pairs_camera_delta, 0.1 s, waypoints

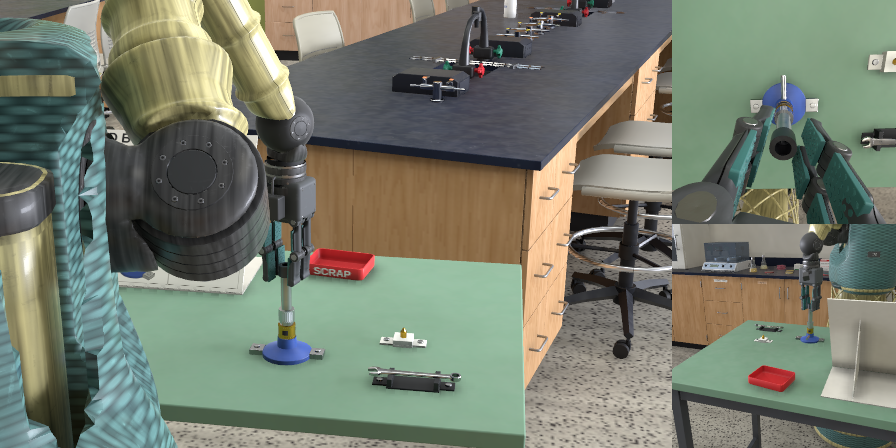R -78 69 1557, -1 95 32, 89 15 -44, 31. Camera 1575, 0 -95 -32

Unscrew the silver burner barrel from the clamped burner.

position x=+0 y=+0 z=+0 rotation rx=-0.3 ry=+30.1 rz=+10.1
